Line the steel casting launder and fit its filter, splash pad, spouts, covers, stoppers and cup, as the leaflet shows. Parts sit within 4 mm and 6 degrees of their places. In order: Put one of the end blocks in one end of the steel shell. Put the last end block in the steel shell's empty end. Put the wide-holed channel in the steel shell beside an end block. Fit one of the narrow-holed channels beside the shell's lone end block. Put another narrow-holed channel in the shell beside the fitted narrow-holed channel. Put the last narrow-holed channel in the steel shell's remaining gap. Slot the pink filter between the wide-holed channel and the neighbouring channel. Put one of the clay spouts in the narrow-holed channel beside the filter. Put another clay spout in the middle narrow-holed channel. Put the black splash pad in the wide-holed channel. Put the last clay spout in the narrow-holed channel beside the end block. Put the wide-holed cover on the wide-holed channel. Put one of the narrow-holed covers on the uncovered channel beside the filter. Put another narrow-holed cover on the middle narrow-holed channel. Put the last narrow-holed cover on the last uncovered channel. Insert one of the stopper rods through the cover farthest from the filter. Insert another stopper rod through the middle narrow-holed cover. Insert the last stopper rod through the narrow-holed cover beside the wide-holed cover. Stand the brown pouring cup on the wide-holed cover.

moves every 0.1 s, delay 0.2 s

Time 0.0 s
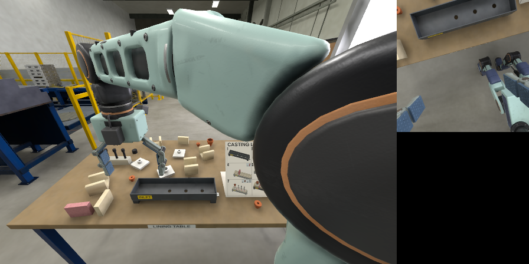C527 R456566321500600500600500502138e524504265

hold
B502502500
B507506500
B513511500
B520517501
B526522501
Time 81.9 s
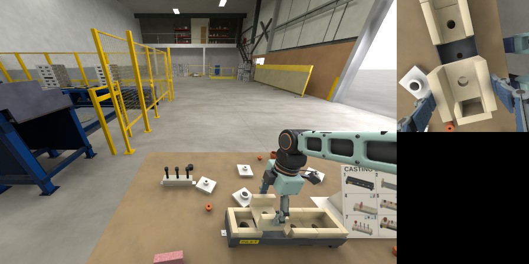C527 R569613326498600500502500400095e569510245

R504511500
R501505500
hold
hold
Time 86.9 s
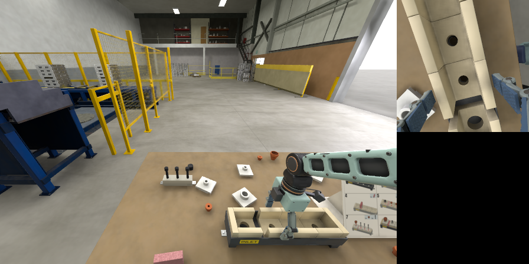C527 R577631327499600501502501400107e574511253

Re526514492
Re526515493
R498497501500500500460e523515493
R494480503500500500460e509507491
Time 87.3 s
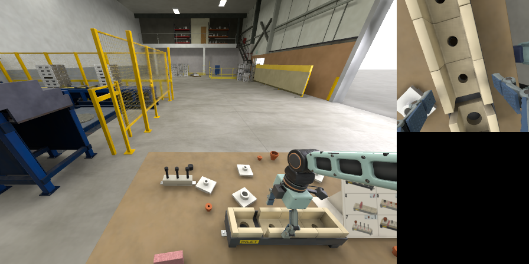C527 R578627327499600501501501400107e579514249

R487465506500500500460e494498493
R471472511499500500460e487492507
R456489516499499500466e485489522
R447498518500498500500e482488527
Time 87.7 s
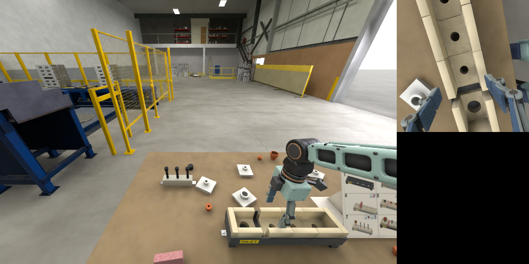C527 R574618329500600502501502400077e583516246

R445500513500498500500e480489525
R445500508500498501500e479490522
R445500505500498501500e478491519
R445500500500498501500e477492516
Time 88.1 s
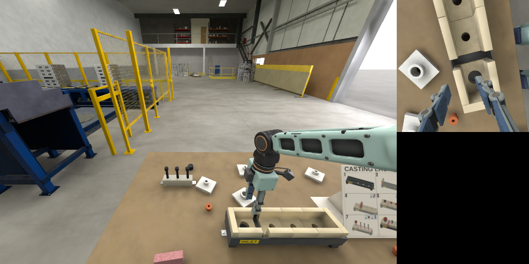C527 R554616334500600501503501400050e575512255

R444500496500498501500e476492513
R446499492500498501500e476493509
R445499489500498501500e476494507
R447500484500498501500e478495505
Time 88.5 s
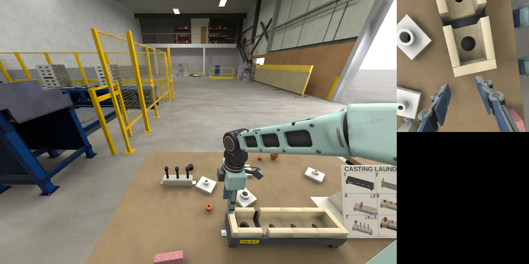C527 R527616334500600500507500400050e564508263

R449500480500498501500e480496502
R450500476500498501500e483497501
R452500472500498501500e485497501
R455500468499498501500e487498500
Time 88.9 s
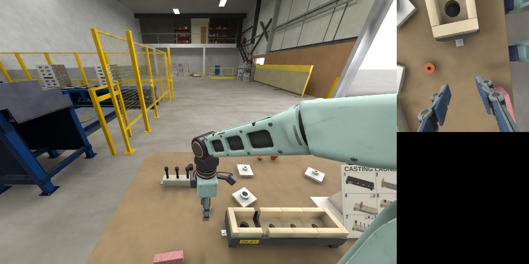C527 R505616326500600501510501400050e553505265

R458500465499498501500e489499499
R461500462e491499499
R464503462500499501500e489498498
R475518470e479498496
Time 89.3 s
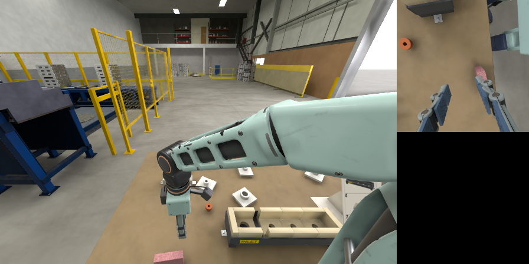C527 R486616312501600500512500401050e547504264

R486532482499499501500e468498493
R494532492e468499493
R499523498e476500494
R501512501e488501497
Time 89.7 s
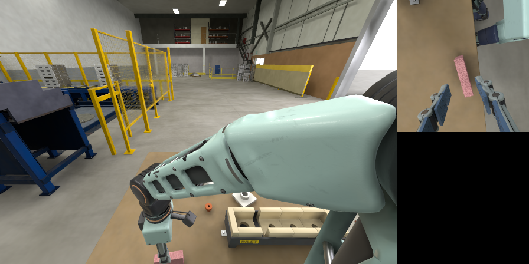C527 R476624301500600500513500401050e537503262

hold
hold
hold
hold
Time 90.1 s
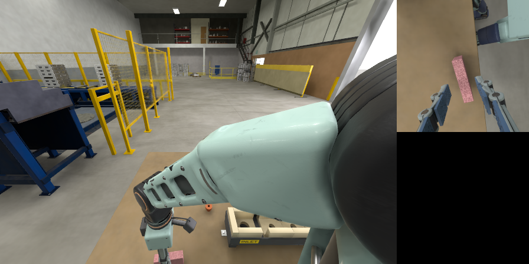C527 R476630300500600500514500401050e530503260

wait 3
R500500499
hold
Re501500504
Re502500506
R499501500e504501507
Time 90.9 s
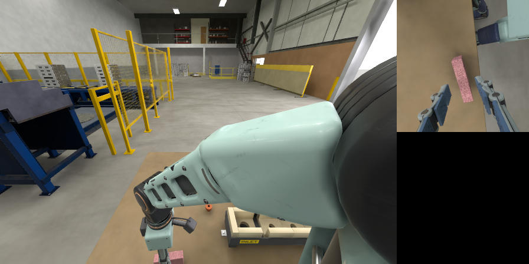C527 R476630300500600500514500401050e531503260

Re506501510
Re509501514
R501500500e512502518
Re515504521
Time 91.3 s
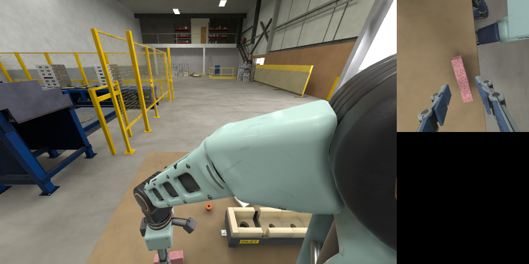C527 R476630300499600500514500401050e533503263

R501503500e512504520
R501508500e503503515
R501514499500500499500e497503516
R501519499
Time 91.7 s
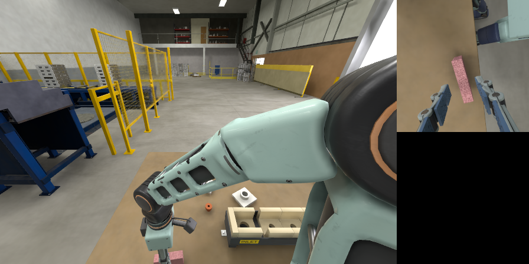C527 R476630300499600500514500401050e538504271

R501519500500500500484
R500515500
R500510500
R500505500
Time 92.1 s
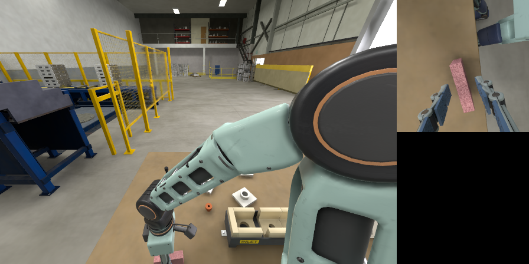C527 R477638300500600500514500401047e536506279

hold
hold
R500500500500500500478
hold
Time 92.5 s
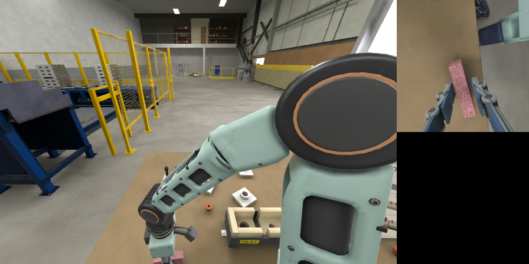C527 R477640300500600500514500401034e535507282

hold
hold
hold
hold
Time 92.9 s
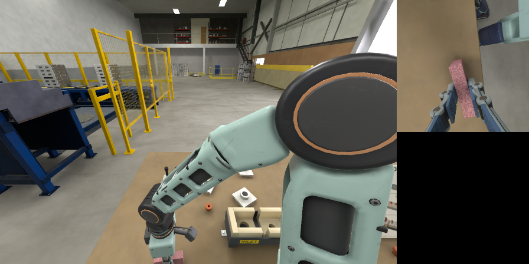C527 R477640300500600500514500401021e535507282

hold
hold
R501487500500499500500
R502476500500498500500e510493473
R505474501500496500500e516496481
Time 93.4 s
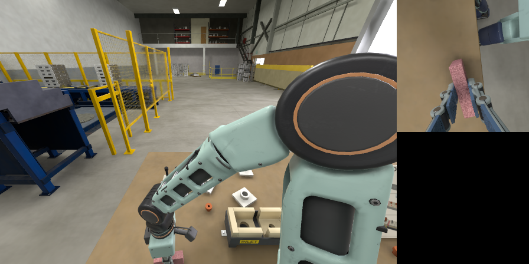C527 R477640300500600500514500401021e535507282

R507477503499494500500e526501498
R508477505499492500500e532504507
R509477505500491500500e530505506
R514475511500488500500e535508509
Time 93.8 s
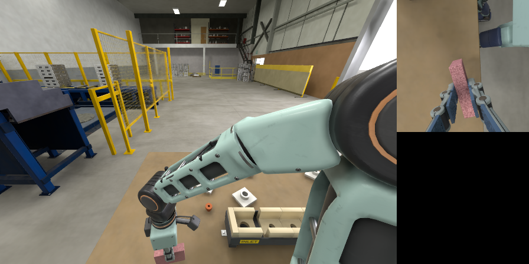C527 R479629301499600500521500402021e543505275

R520473519500484499500e541513514
R527476525500482500500e544517516
R531482526500481499500e541519513
R534487525500481499500e538520510
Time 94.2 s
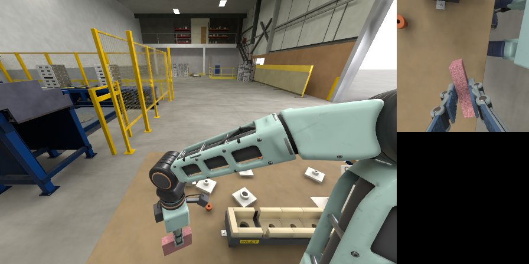C527 R486618307499600500541500409021e559509280

R536491524500481499500e538522508
R538493522500481499500e538523505
R539495519500482499500e536524501
R541496516500482499500e536525497
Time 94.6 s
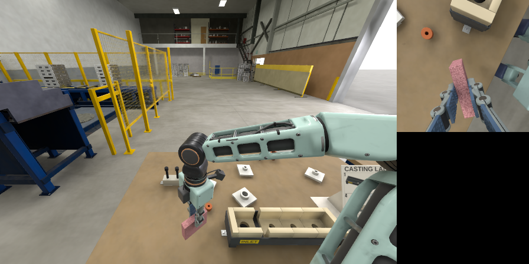C527 R501612318499600500564500424021e578518284

R542496513500481499500e535526494
R543495510500481499500e534527491
R543495508500481499500e532529489
R544496505500481499500e530529486
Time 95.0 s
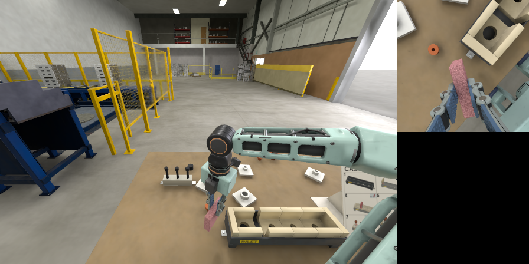C527 R518610325499600500583501444021e594530283

R544496502500481499500e527529484
R544496499499481499500e525528482
R543496497499481499500e521523476
R544497493499481499500e515514467
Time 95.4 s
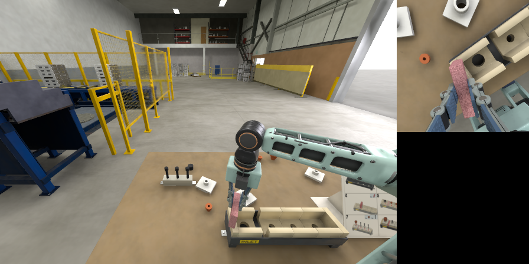C527 R538607327499600501595501469021e608543277

R544499491500482499500e508503457
R538504496500486499500e502496462
R531508503500491499500
R519511505e502503492
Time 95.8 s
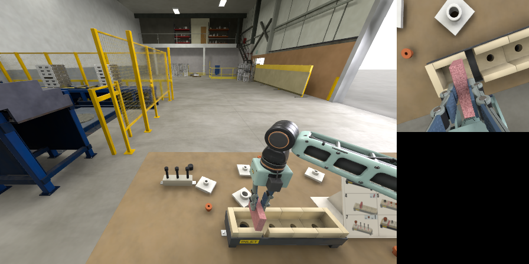C527 R554606325499600500600501493021e615551262

R508511502500499500500e499499495
R502508500e498497496
hold
hold
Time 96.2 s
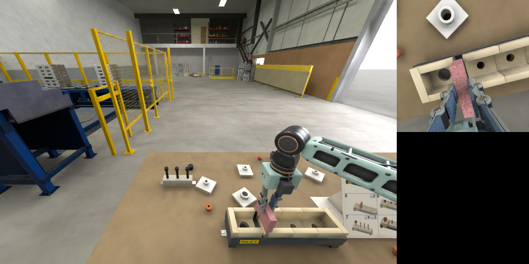C527 R564611326500600500600500501021e616551256

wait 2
R499501501500500499500
R499503502
R499504502501500499500
R499503502
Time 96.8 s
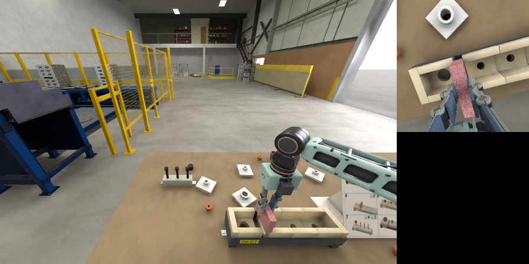C527 R563611326500600500600500501021e616551256

R499503501
R499505501
R500506500
R500505500
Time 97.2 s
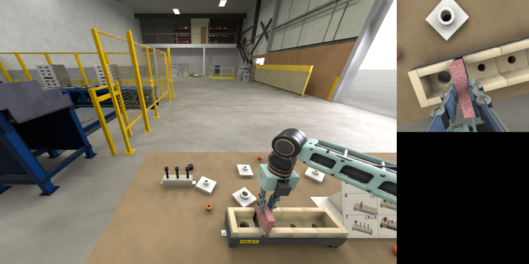C527 R563613327501600501600499501021e616550256

R500505500
R500505500
R500505500
R500505500
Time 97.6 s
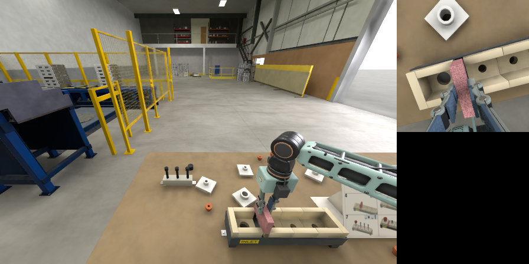C527 R563616327501600501600499501021e616551257

R500505500
R500506500e502504502
R500506500e502504502
R500505500e501503501
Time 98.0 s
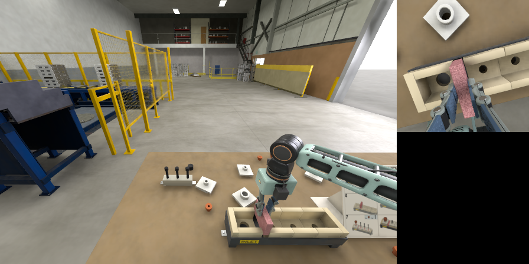C527 R563618327501600501600499501021e616551257

R500505500e501502501
R500505500e501502501
R500505500e501502501
R500505500
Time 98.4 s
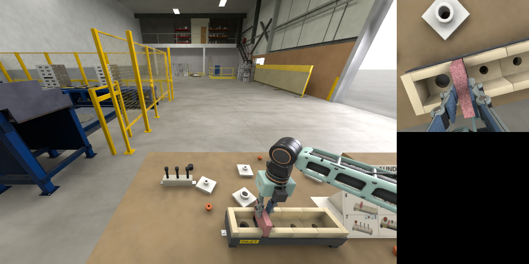C527 R563620327501600501600499501021e617553257

R500505500
R500505500
R500505500
R500506500
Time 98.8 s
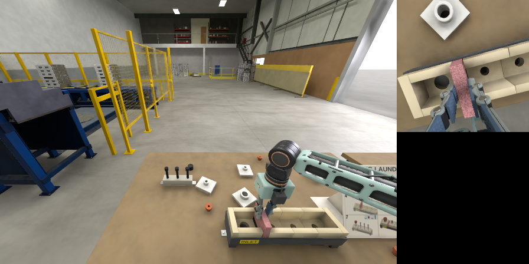C527 R563623327501600501600499501021e617554257

R500505500
R500505500
R500505500
R500505500
